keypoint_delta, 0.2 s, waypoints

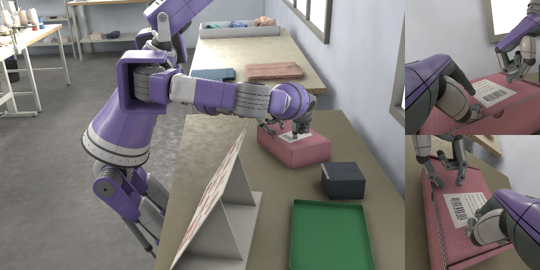R 317 688 1368, -1 100 -1, 30 1 95, 0, tips 27 61 107, 21 42 63, 6 40 64, -10 38 59. L 255 683 1466, 54 75 -38, -84 50 -22, 9, tips 16 -31 122, 15 -66 126, 6 -44 74, -10 -40 66. Base. Camera 1579, -2 43 90, 100 5 0

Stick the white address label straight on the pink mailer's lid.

R511500494506501506501499507t500501499i500500501m500499500r500500500 L501514497467520493530485509t492537501i499499500m500500499r500500500 B500500500
